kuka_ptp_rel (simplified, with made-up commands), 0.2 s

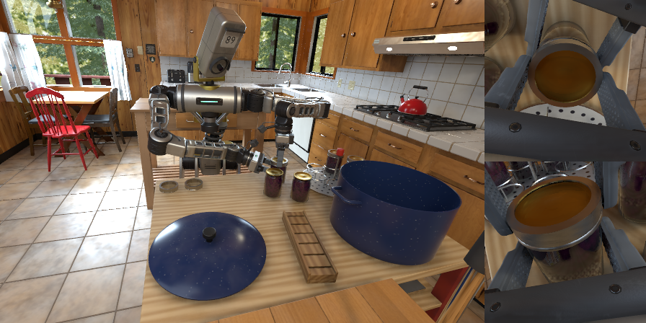R joints 67 -4 -105 94 -12 -29 -95, 328 291 58, 26 93 -25, 96 -27 0, 67. L joints 79 76 -74 129 -89 96 -48, 327 290 102, 0 0 -100, -98 20 0, 69. Torso joints 398. Base. Camera 1197 34 482, -91 11 -41, 10 99 5

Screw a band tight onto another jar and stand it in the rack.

R: PTP_REL {A1 1.60, A2 0.68, A3 -0.30, A4 -1.88, A5 0.23, A6 7.58, A7 0.30}
R: GRIP(53.6)
L: PTP_REL {A1 0.41, A2 0.14, A3 -0.47, A4 0.15, A5 -0.06, A6 -0.21, A7 -23.79}
L: GRIP(57.5)
